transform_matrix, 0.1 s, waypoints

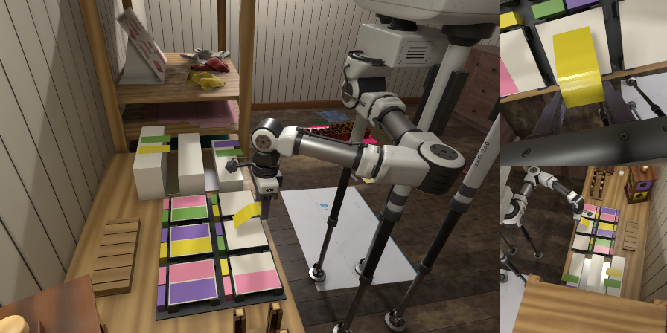R 587 204 118, 0 -1 -100, 1 -100 1, 50. Base. Camera 753 798 659, -18 -82 -55, -98 19 4
matrix: 1.000 0.006 0.003 0.587 0.006 -1.000 -0.007 0.204 0.003 0.007 -1.000 0.118; gripper: 0.050
base: 0.000 0.000 0.000

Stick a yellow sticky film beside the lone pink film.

matrix: 1.000 0.009 0.005 0.588 0.009 -1.000 -0.009 0.261 0.005 0.009 -1.000 0.109; gripper: 0.046
